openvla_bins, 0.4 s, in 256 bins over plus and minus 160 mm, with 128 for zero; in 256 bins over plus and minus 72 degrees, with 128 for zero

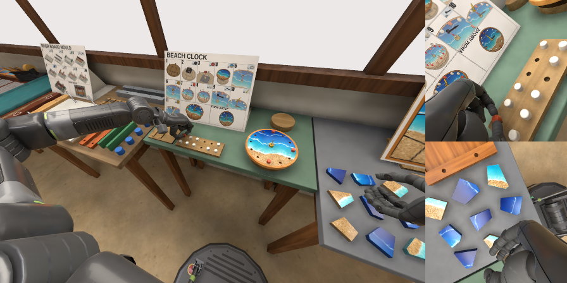R 405 103 342, -2 -19 98, 9 98 19, 20, tips 15 30 125, 21 65 125, 4 65 125, -13 65 121, -27 67 109. L -123 -25 635, 10 63 77, -76 55 -35, 2, tips 18 -34 106, 18 -58 108, 6 -44 64, -10 -42 57, -22 -41 52. Base. Camera 1251, -7 -65 -75

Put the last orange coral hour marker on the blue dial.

128 128 128 128 128 128 55 128 128 128 128 128 128 128 128 128 128 128 128 128 128 128 149 118 107 128 128 128 0 128 128 128 128 128 128 128 128 128 128 128 128 128 128 128 128 128 128
